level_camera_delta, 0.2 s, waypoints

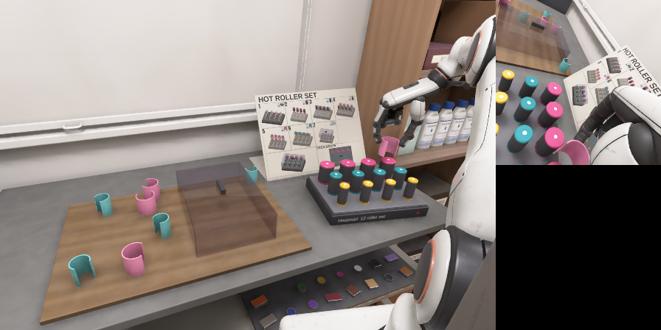R 453 358 849, -1 100 0, -95 -1 31, 27, tips 21 34 177, 22 101 178, 9 64 89, -14 61 79, -31 59 72. Base. Camera 540, 1 47 88, 100 -2 0

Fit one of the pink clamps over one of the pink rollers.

R510510503500500499485t501512498i501488498m500500500r500500500l501500500 B500500500
